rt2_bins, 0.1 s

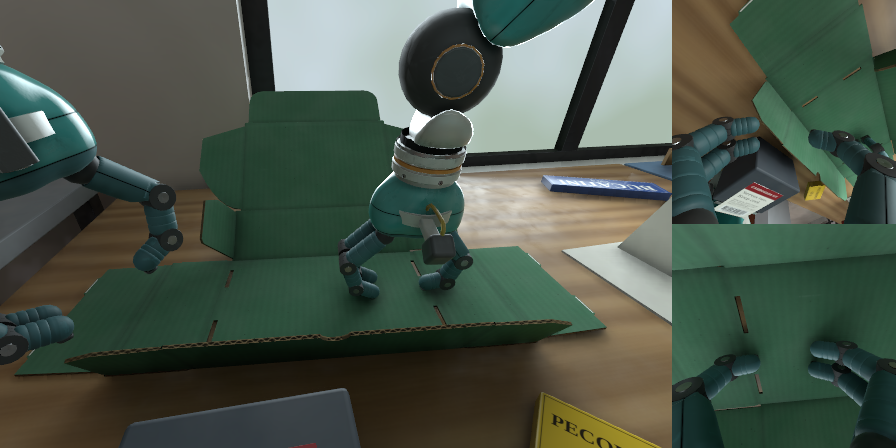R 462 -118 3, 9 3 -100, 6 100 4, 47, tips 0 -32 129, 12 33 130, -12 32 130. L 380 127 93, 1 -20 -98, 76 -64 14, 47, tips 0 33 129, 12 -32 131, -12 -32 131. Base. Head -7 29. Camera 196 -11 246, 87 -11 -49, -13 -99 0

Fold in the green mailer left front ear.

0 128 128 128 128 128 128 147 128 128 128 128 128 128 128 128 128 122 130 125 129 134 153 159 128 128 128 128 128 128 128 128 128 128 128 128 128 128
